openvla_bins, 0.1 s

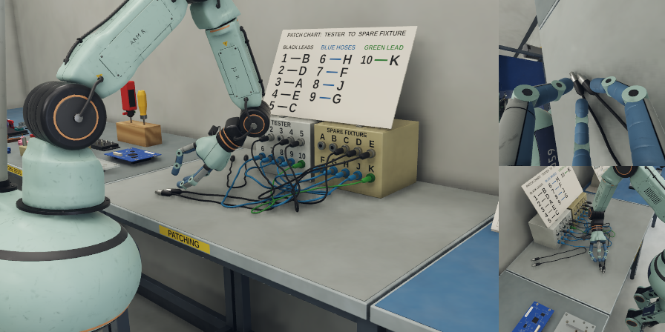R -170 30 1348, -73 57 38, 63 78 3, 25, tips 0 -21 147, 18 11 147, -18 10 147. Base. Camera 415, -4 -96 -26

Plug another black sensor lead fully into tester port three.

126 133 131 128 128 128 46 128 128 128 128 128 128 128 128 128 128 128 128
